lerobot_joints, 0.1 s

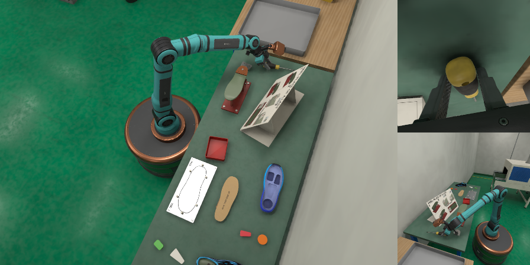R joints -41 7 108 -34 40 61, 670 426 20, 58 2 -82, -4 100 0, 38. Base. Camera 750 -811 1588, -21 38 -90, 95 31 -9
{"j1.pos": -41.2, "j2.pos": 7.4, "j3.pos": 108.4, "j4.pos": -34.2, "j5.pos": 40.3, "j6.pos": 60.7, "grip.pos": 34, "forward.pos": 0.0, "left.pos": 0.0, "turn_left.pos": 0.0}

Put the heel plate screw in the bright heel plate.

{"j1.pos": -41.2, "j2.pos": 7.5, "j3.pos": 108.3, "j4.pos": -33.9, "j5.pos": 40.5, "j6.pos": 60.5, "grip.pos": 43, "forward.pos": 0.0, "left.pos": 0.0, "turn_left.pos": 0.0}
